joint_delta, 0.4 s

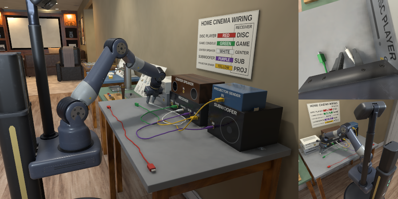R joints -20 47 66 32 63 -90, 563 292 25, -5 48 -87, 100 9 0, 30. Torso joints 378. Base. Camera 31 -1000 420, 36 89 -26, 93 -38 -1

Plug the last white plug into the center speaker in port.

R498510503504488493500
